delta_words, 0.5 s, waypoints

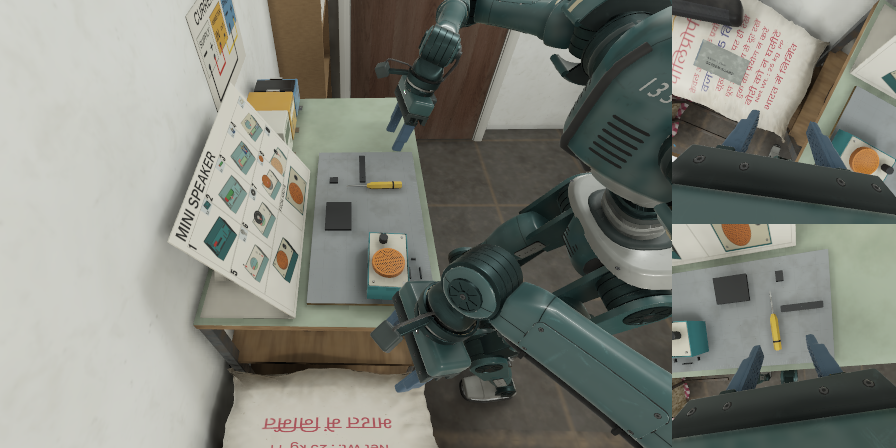R 120 520 665, -31 95 -4, -9 1 100, 60. L 71 518 165, -32 95 -6, -21 -1 98, 66. Base. Camera 1489, -2 78 62, 100 3 0

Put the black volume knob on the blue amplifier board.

R right 6 up 2 away 43 tipaway 1 cw 5 L right 0 cw 1 B500500500
